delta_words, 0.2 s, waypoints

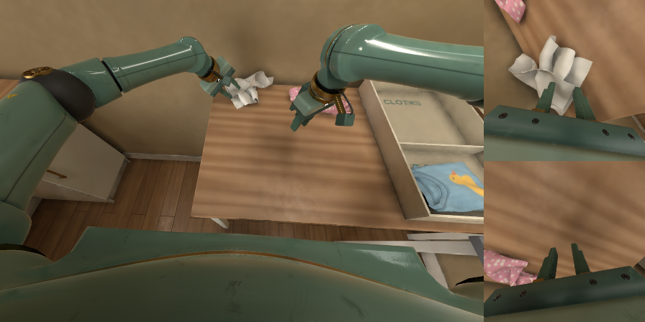R 168 372 305, -8 99 9, -85 -2 -53, 28. L -33 428 509, 50 81 31, -69 58 -43, 36. Base. Head 3 64. Camera 460, 0 90 44, 100 0 0

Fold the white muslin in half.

R right 0 L right 3 down 5 away 3 tipaway 0 B500500500
